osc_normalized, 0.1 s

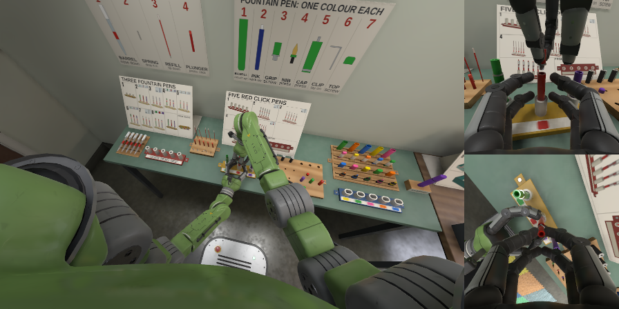R 515 54 112, 0 0 -100, 87 -50 0, 6, tips 19 -11 146, 18 11 146, -18 5 144, -18 -7 144. L 517 71 54, 99 -15 -2, -15 -99 0, 24, tips 19 20 146, 18 -20 146, -18 -20 147, -18 20 146. Base. Camera 99 15 838, 51 11 -86, 22 -98 0

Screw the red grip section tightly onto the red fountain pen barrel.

[0.000, 0.000, 0.000, 0.000, 0.000, 0.000, 1.00, 0.000, 0.000, 0.000, 0.000, 0.000, 0.000, 0.000, 0.000, 0.000, 0.000, 0.000, 0.000, 0.000, 0.000, 0.000, 0.000, 0.000, 0.000, 0.61, 0.000, 0.000, 0.000, 0.000, 0.000, 0.000, 0.000, 0.000, 0.000, 0.000, 0.000, 0.000, 0.000, 0.000, 0.000]
